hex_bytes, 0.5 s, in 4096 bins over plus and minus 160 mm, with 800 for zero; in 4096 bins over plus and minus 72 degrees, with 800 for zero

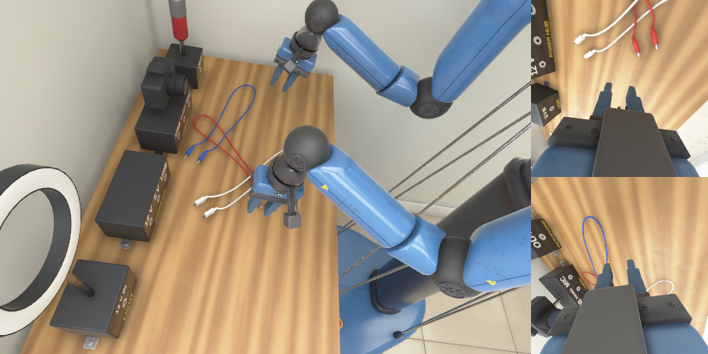R 109 609 720, -27 96 10, 93 29 -22, 28. L 57 625 334, -25 97 2, 97 25 -3, 28. Base. Camera 731, 9 83 55, 99 -11 0

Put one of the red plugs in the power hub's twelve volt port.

8027F57FD87782C5C4B268DB7F88748627FB2F5B39800800800
